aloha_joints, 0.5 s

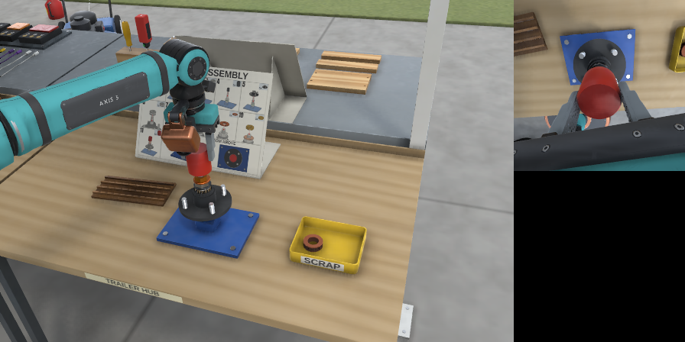R joints 21 -1 94 0 88 147, 604 -211 233, 0 0 -100, 20 -98 0, 55. Base. Camera -200 -740 863, 73 35 -59, 39 -92 -6
[0.372, -0.025, 1.635, 0.000, 1.530, 2.567, 0.50, 0.000, 0.000, 0.000]

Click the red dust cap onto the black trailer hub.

[0.373, -0.025, 1.721, 0.000, 1.444, 2.566, 0.41, 0.000, 0.000, 0.000]
